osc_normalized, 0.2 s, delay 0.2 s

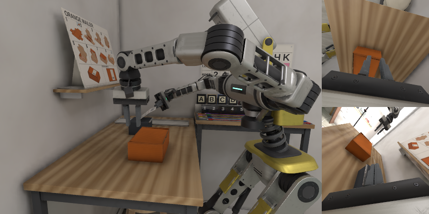R 393 -375 148, 45 88 -16, 47 -8 88, 0. L 519 69 171, -4 -17 -98, 96 -26 0, 25. Base. Camera 505 743 349, -12 -98 -18, -99 12 1

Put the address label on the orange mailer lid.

[0.000, 0.000, 0.000, 0.000, 0.000, 0.000, 1.00, 0.000, 0.000, 0.000, 0.000, 0.000, 0.000, 0.54, 0.000, 0.000, 0.000]
